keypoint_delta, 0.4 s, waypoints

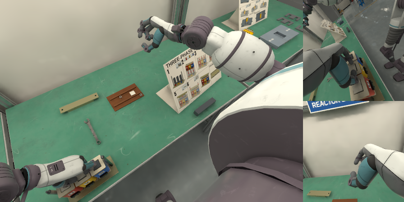R -47 398 573, -74 68 -1, -29 -31 90, 17, tips 24 32 133, 26 84 135, 9 54 93. L -262 613 75, 0 100 0, -80 0 -60, 12, tips 24 -35 134, 26 -79 135, 8 -55 81. Base. Camera 1500, 0 83 55, 100 0 0

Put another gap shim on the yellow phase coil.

R500500500501502496498499505t500500500i500500500m500500500 L500500500496501497504501503t500504500i499496500m500500500 B500500500
